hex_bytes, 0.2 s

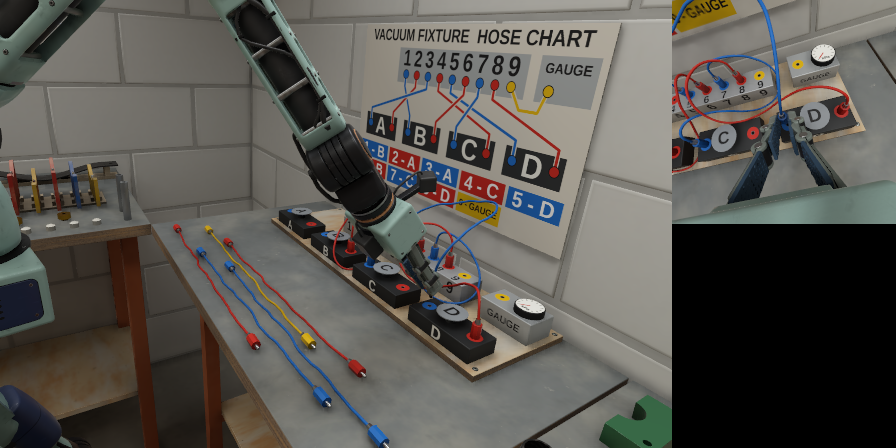R 167 345 666, 55 76 34, 53 0 -85, 14. Base. Camera 1287, 2 36 93, 100 -6 0

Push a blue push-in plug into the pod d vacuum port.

7CE80682A8137F8812FF0800800800
